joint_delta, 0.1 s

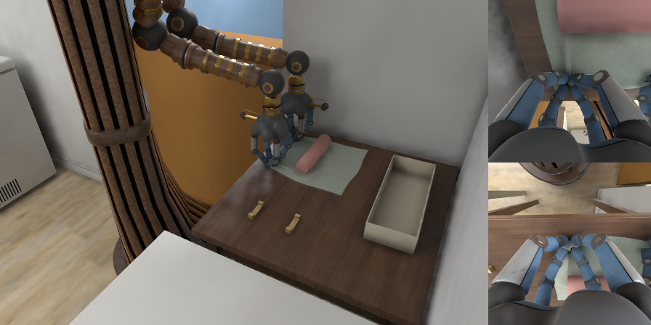R joints 72 -33 -35 105 -19 -78 -34, 360 -262 838, 0 0 -100, 100 -5 0, 17, tips 0 -18 179, 19 0 179, 0 19 179, -18 0 179. L joints -78 21 54 66 -17 -79 116, 497 -141 838, 0 -1 -100, -6 -100 0, 17, tips 0 18 179, 18 -1 179, 0 -18 179, -18 -1 179. Torso joints 664. Base. Camera -15 -1296 1611, 21 79 -58, 96 -28 -4

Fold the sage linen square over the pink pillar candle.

R501502495493499502505485t500508496i488500494m500488494r512500494 L498500499495498501504487t500492496i488501494m500511495r511501494 B500500500
